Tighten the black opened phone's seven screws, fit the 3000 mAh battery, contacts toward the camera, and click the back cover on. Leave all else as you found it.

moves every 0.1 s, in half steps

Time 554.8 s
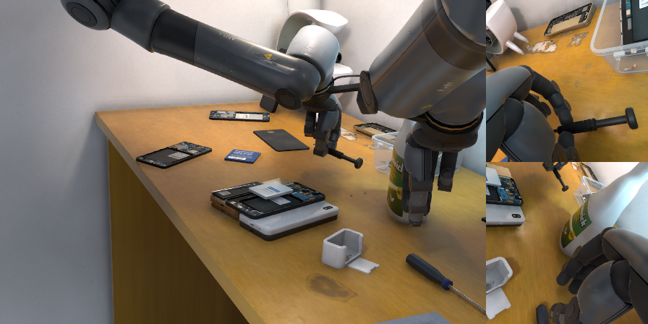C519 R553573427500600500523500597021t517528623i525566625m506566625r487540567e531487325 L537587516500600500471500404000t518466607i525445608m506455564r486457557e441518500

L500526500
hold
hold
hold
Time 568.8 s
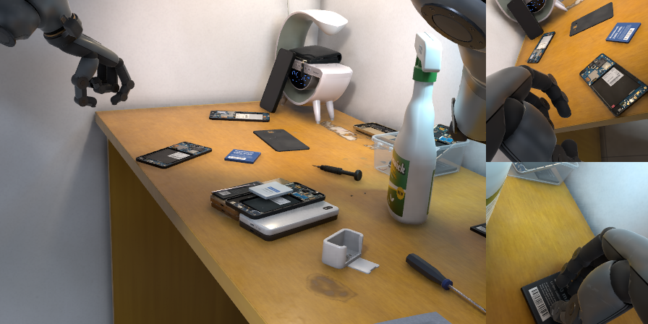C519 R595588454503600502544497590016t517530624i525563625m506563625r487540566e541501364 L436568521500600500434500425014t517475608i526432609m506456575r487459567e339482491

R468508470
R463506466498504501500t501496501
R460506468498506501500
R460506470498506501500t501497500
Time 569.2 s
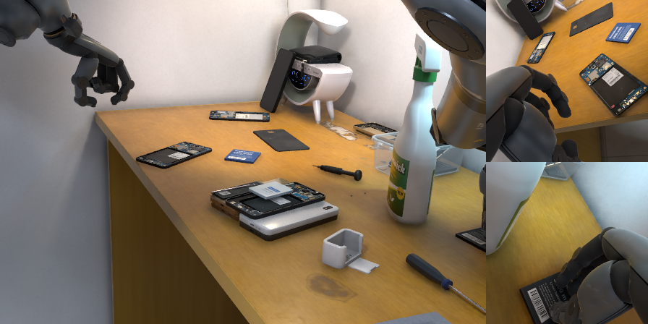C519 R588588448502600500546499589017t517529624i525563625m506563625r487540566e538502356 L436568521500600500434500425014t517475608i526432609m506456575r487459567e339482491

R457506471498506501500
R455506475495506503500t500499500
R454504479497506503500
R455506483498506501500t500501500
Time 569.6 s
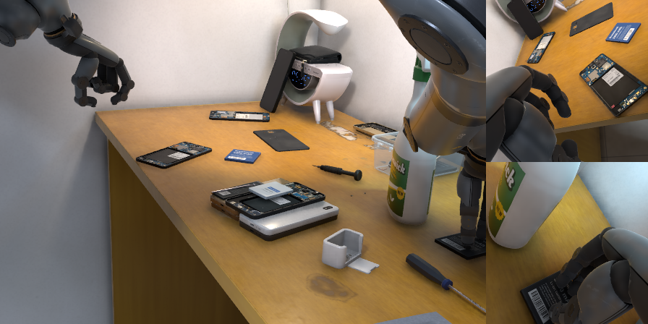C519 R578588443500600498551502586019t517527624i525563625m506563625r487540566e534503348 L436568521500600500434500425014t517475608i526432609m506456575r487459567e339482491

R452506486t500503500
R451506490498504500500
R450506494
R449506498500502502500
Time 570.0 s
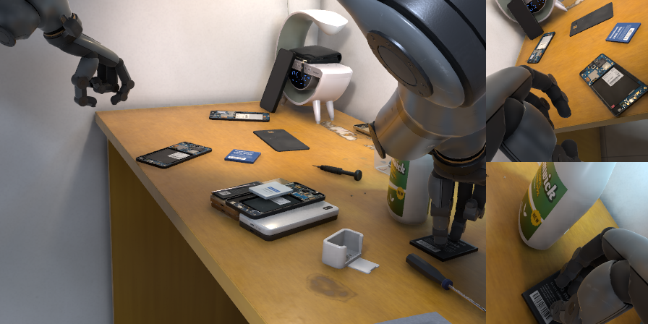C519 R568588441501600497553502585016t517530624i525563625m506563625r487540566e529506343 L436568521500600500434500425014t517475608i526432609m506456575r487459567e339482491

R450506502500500502500
R451506509500496502500
R450506513498494500500t500501499
R451506515498490500500
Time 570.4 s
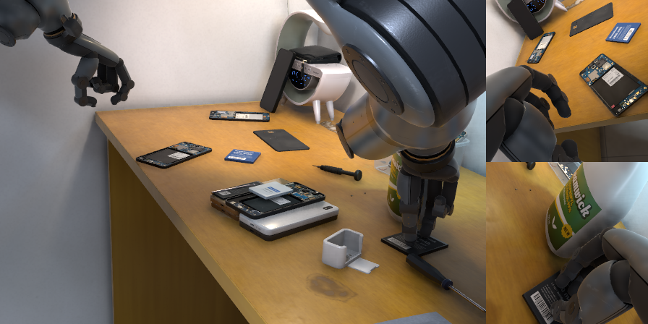C519 R558588443501600498551502586015t517531623i525562625m506563625r487540566e526509342 L436568521500600500434500425014t517475608i526432609m506456575r487459567e339482491

R453506517500488502500
R456506520500484502500
R456506522498482500500t500499501i500501500
R460506521498482500500
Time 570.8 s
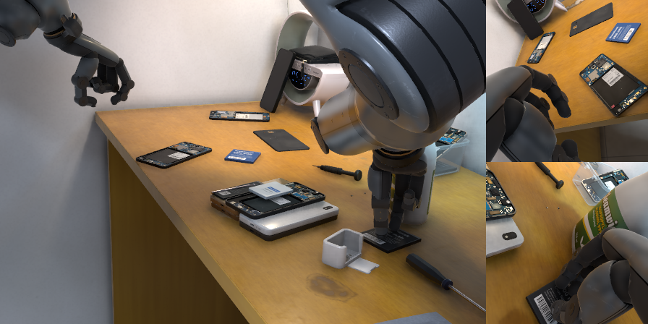C519 R549588448501600497540502592014t517531623i525561624m506563625r487540566e525510343 L436568521500600500434500425014t517475608i526432609m506456575r487459567e339482491

R469506517500486502500i500502500
R479506511500490502500
hold
hold
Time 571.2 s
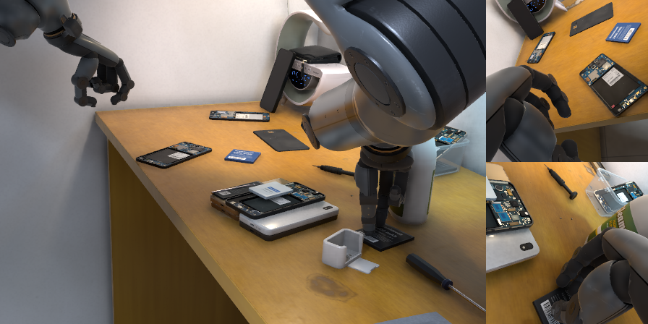C519 R546588450501600497535502594015t516531624i525563624m506563625r487540566e526510345 L436568521500600500434500425014t517475608i526432609m506456575r487459567e339482491

Rt501500500
hold
hold
Rt502499500
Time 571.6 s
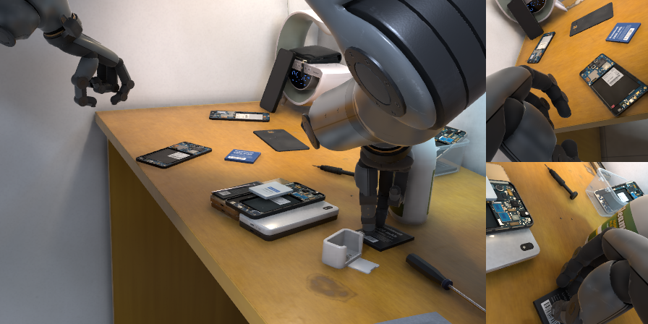C519 R546588450500600497535502594015t516531624i525563624m506563625r487540566e527510345 L436568521500600500434500425014t517475608i526432609m506456575r487459567e339482491

hold
R500500500
R500496498500502500500
R503492497500504500500
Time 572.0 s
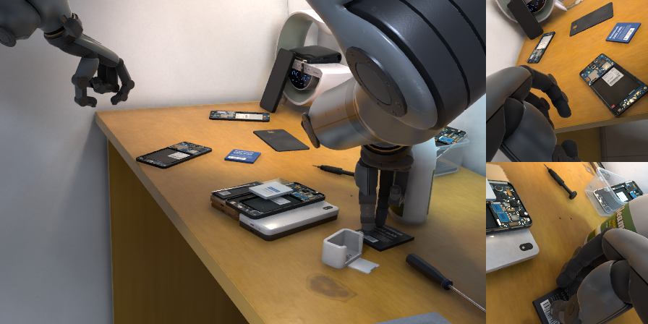C519 R546588450500600497536503593016t518530624i525563624m506563624r487540566e526510345 L436568522500600500434500425014t517475608i526432609m506456575r487459567e339482491

R509492490500512500500t499500500
R517496481500522498500
R514504483500522498500
R508510492500512500500
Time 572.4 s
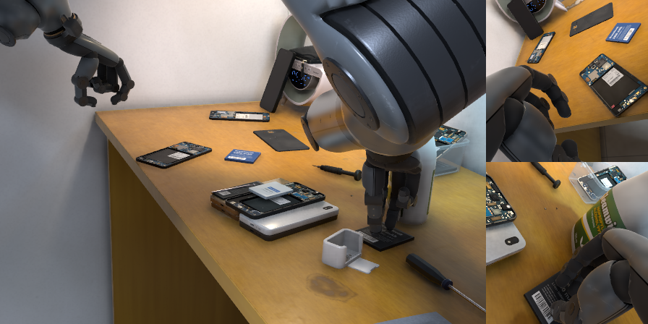C519 R548588447500600497548502588016t517530624i525563624m506563624r487540566e523512342 L436568521500600500434500425014t517475608i526432609m506456575r487459567e339482491

R503510497500504500500
hold
hold
Ri500500501
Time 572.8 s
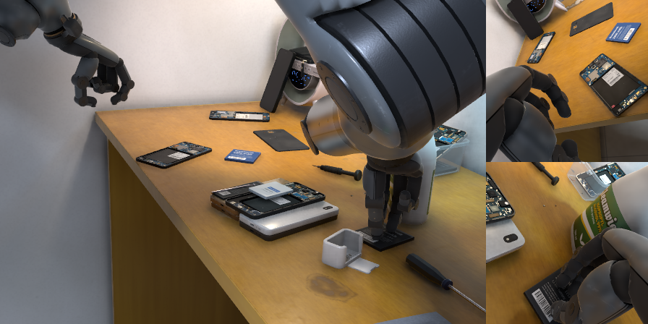C519 R548588447501600497548502588016t517530623i525563624m506563624r487540566e522513342 L436568521500600500434500425014t517475608i526432609m506456575r487459567e339482491

R500504500
R500506500
hold
R498508500
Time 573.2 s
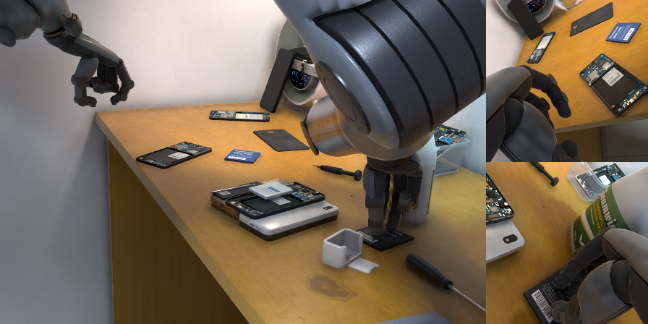C519 R549588447501600498548502588015t517530623i525562625m506563624r487540566e522513342 L436568521500600500434500425014t517475608i526432609m506456575r487459567e339482491

R495508503
R492506506i500502500
R489508512498498501500i500503501
R484506517
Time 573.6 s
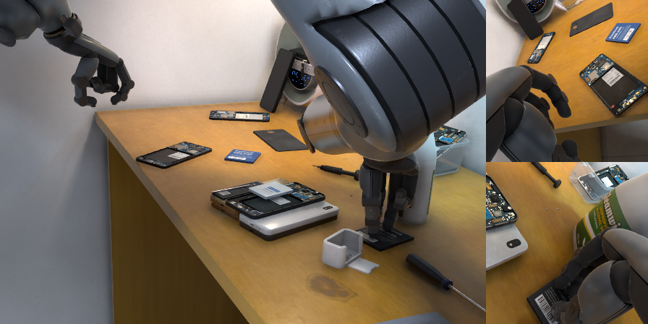C519 R547588449501600497548502588015t516530623i525561624m506563624r487540566e522514344 L436568521500600500434500425014t517475608i526432609m506456575r487459567e339482491

R482506516500498500500t501501500i500504501
R480508514500496500500
R479508511
R477506509i500501500
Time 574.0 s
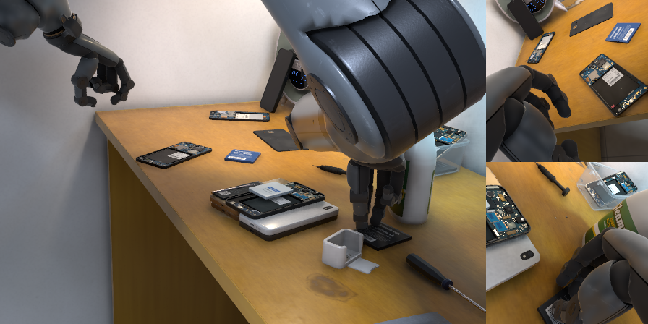C519 R543589452501600497546502589015t516532623i525565625m506563624r487540566e521516346 L436568521500600500434500425014t517475608i526432609m506456575r487459567e339482491

R478506507i500499499
R476506505t501498500
R479506503t501498501i500499500
R485506501
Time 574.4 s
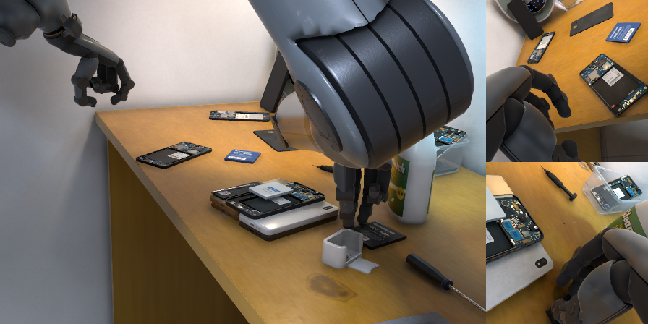C519 R539588453501600497546502589015t517532623i525564625m506563624r487540566e519517346 L436568521500600500434500425014t517475608i526432609m506456575r487459567e339482491

Rt501498501
R496508499
Rt501497501
hold
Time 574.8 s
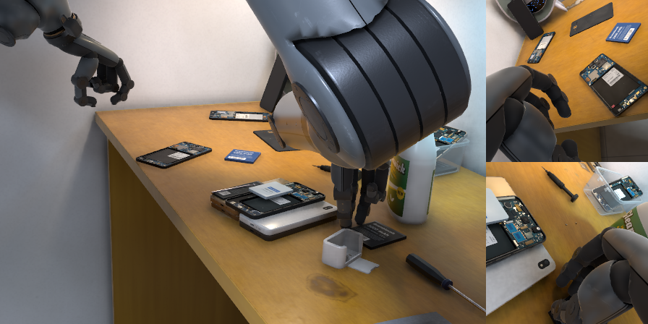C519 R539588453501600497546502589015t517532624i525563625m506563624r487540566e519518346 L436568521500600500434500425014t517475608i526432609m506456575r487459567e339482491

hold
hold
R500508498
Rt501497500
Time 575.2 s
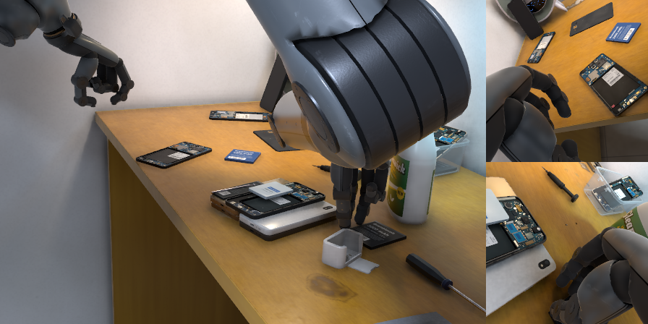C519 R538588453500600497546502589016t517531624i525563625m506563624r487540566e519518346 L436568521500600500434500425014t517475608i526432609m506456575r487459567e339482491

hold
R500498500
R500492498
R503486497t499496500i500504500m500505500
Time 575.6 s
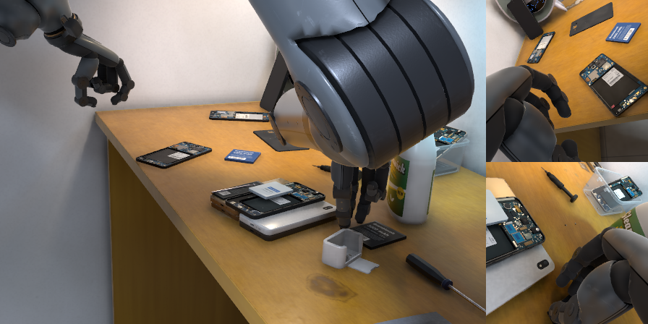C519 R539587453500600497546503589018t518528624i525563625m506563624r487540566e519517346 L436568522500600500434500425014t517475608i526432609m506456575r487459567e339482491

R503488497502508500500t499492500i501510500m500510500
R503492495502516500500t499487500i501514500m500515500
R505496495500520500500t500484500i502517500m500517500
R507496498500520498500t500482500i502517500m500518500
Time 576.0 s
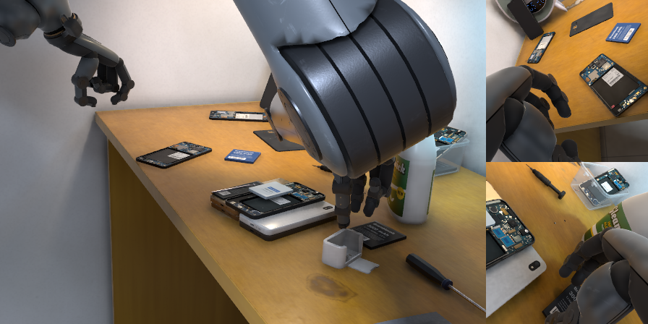C519 R540586452500600498556502583050t517514624i527580625m506581625r487540566e517519345 L436568521500600500434500425014t517475608i526432609m506456575r487459567e339482491

R507496496500520498500t500482500i502517500m500517500
R505496495502518500500i501512500m500512500
R505496495502518500500
R507496496500520500500
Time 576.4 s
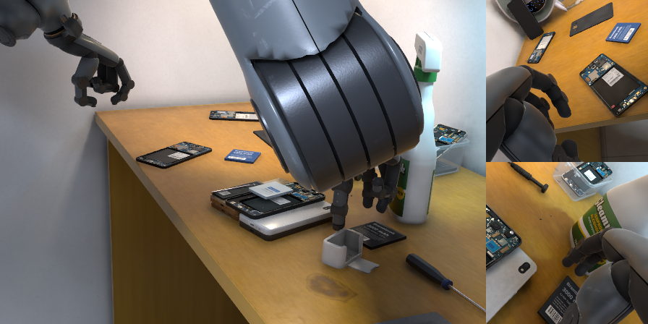C519 R541585451500600499567501574080t517498624i528595625m506595625r487540566e513521345 L436568521500600500434500425014t517475608i526432609m506456575r487459567e339482491

R507498496500520500500
R507498496502518500500
R505496495502518500500
R505496495500520500500
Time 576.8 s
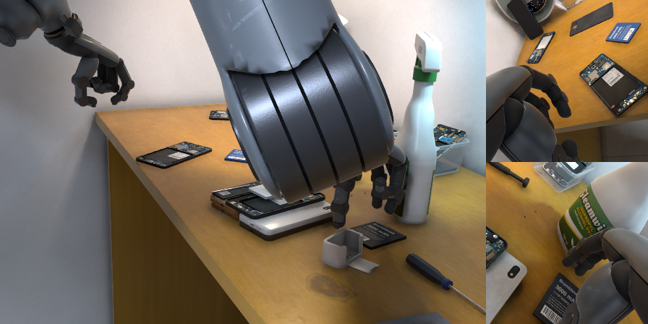C519 R542584450500600500577501564080t517498624i528595625m506595625r487540566e509524346 L436568521500600500434500425014t517475608i526432609m506456575r487459567e339482491

R507498496500520500500
R507500496500518500500
R507502496500518500500
R510502494500518500500
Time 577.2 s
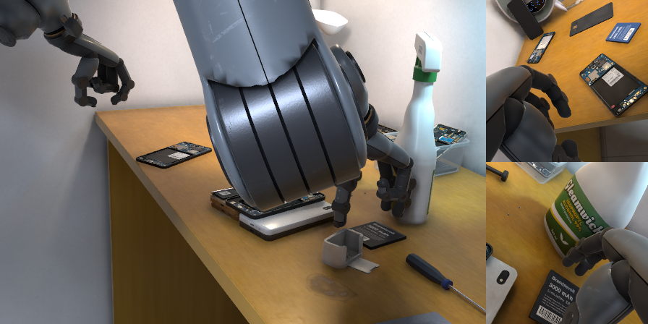C519 R544584449499600500585501552080t517498624i528595625m506595625r487540566e506526348 L436568522500600500434500425014t517475608i526432609m506456575r487459567e339482491

R510502494500516498500
R507504496500514500500e497504505
R503502497500508500500
hold
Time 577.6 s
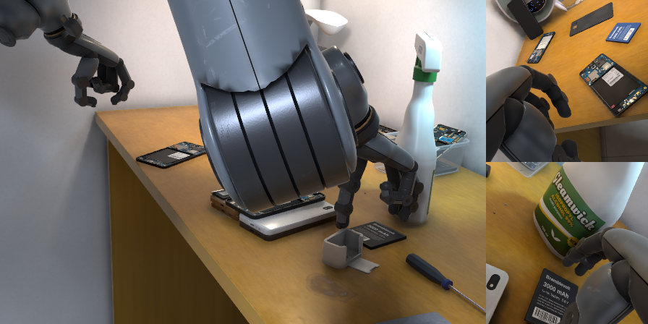C519 R545585448500600500589500545080t517498624i528595625m506595625r487540566e504527349 L436568521500600500434500425014t517475608i526432609m506456575r487459567e339482491

R500500500
hold
hold
hold
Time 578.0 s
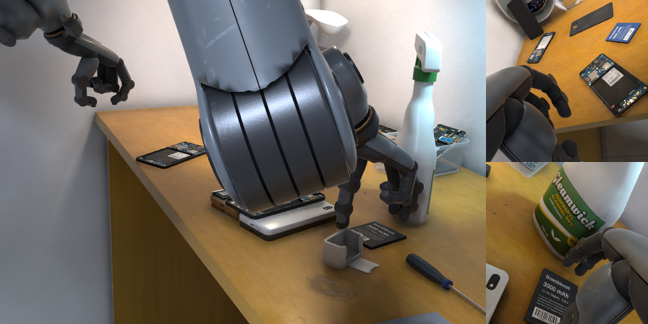C519 R545585448500600500589500545080t517498624i528595625m506595625r487540566e504527349 L436568521500600500434500425014t517475608i526432609m506456575r487459567e339482491

hold
hold
hold
R501500502
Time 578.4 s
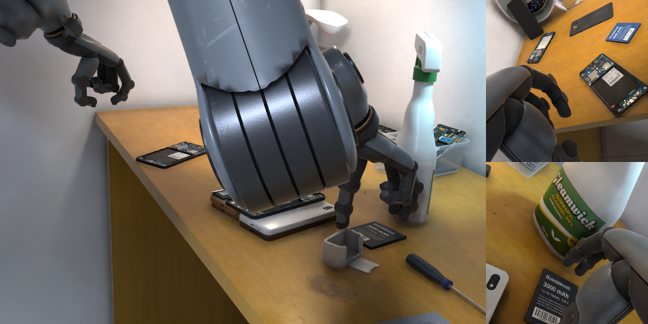C519 R545585448500600500589500545080t517498624i528595625m506595625r487540566e504527349 L436568521500600500434500425014t517475608i526432609m506456575r487459567e339482491

R501504502500502500500
R502508500
R502510500500502500500
R504510501
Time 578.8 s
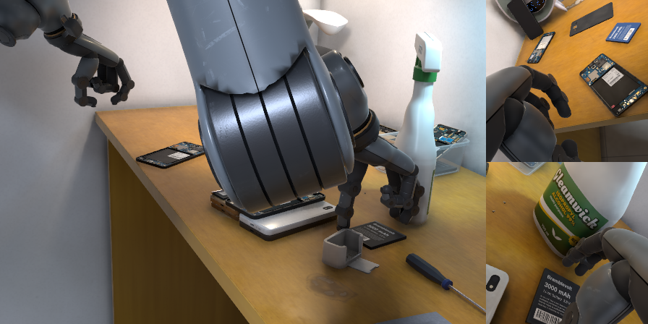C519 R546586449500600500590500544080t517498624i528595625m506595625r487540566e504528350 L436568521500600500434500425014t517475608i526432609m506456575r487459567e339482491

R502510500
R502510500
R502510500
R502512500
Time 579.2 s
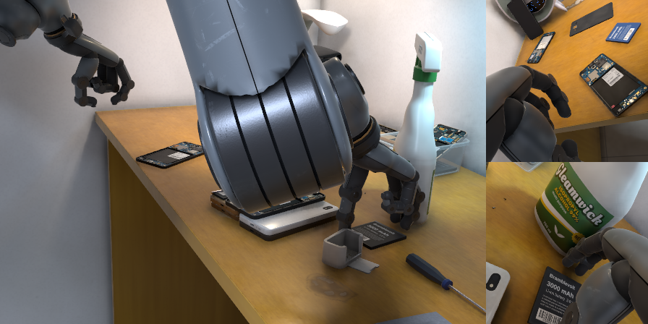C519 R546589449500600500590500544080t517498624i528595625m506595625r487540566e504528351 L436568521500600500434500425014t517475608i526432609m506456575r487459567e339482491

R500512500
R500510500500502500500
R500500500500500500500
hold
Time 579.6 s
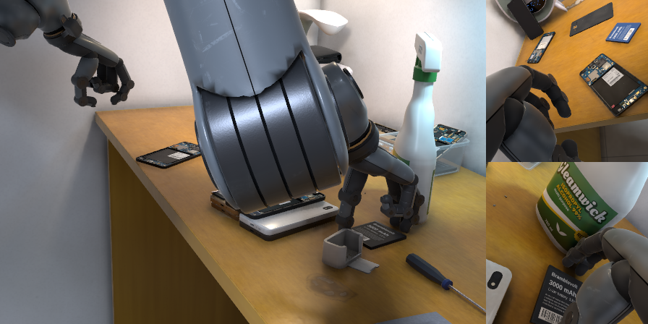C519 R546589449500600500590500544080t517498624i528595625m506595625r487540566e504529351 L436568521500600500434500425014t517475608i526432609m506456575r487459567e339482491

hold
hold
hold
hold
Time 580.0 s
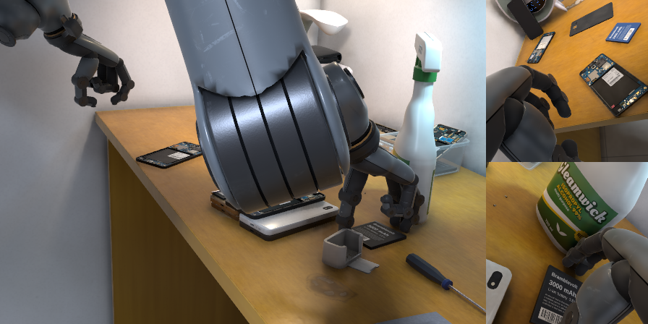C519 R546590449500600500590500544080t517498624i528595625m506595625r487540566e504528351 L436568521500600500434500425014t517475608i526432609m506456575r487459567e339482491

Rm500499500
R500500500500502500500t500504500i500496500m500495500
hold
Ri500496500m500495500
